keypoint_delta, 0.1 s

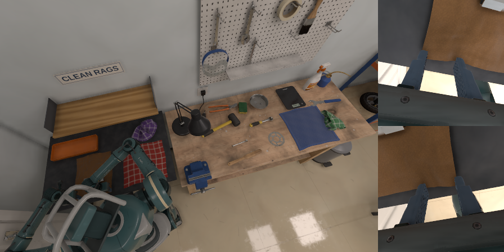R -589 1184 168, -1 100 -1, 97 1 25, 40. L -780 1186 122, -1 100 -1, 97 1 24, 40. Base. Camera 1218, -4 88 47, 100 4 0

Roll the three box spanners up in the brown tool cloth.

R500503500 L500503501500500499500500499 B500500500
